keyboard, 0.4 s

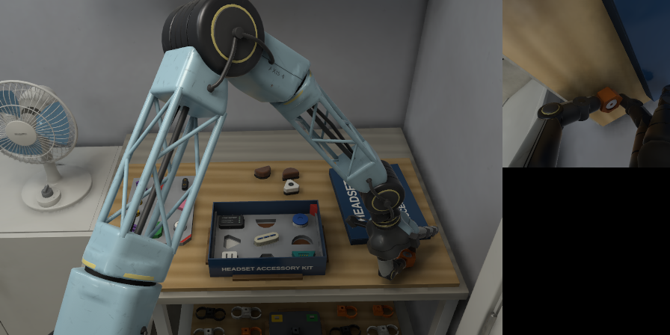R 314 914 749, 30 95 4, 60 -21 77, 31, tips 0 12 160, 30 126 156, 0 66 178, -30 127 155. Base. Camera 943, -2 63 78, 100 3 0

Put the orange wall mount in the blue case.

> a41 r41 w6 e9 x15
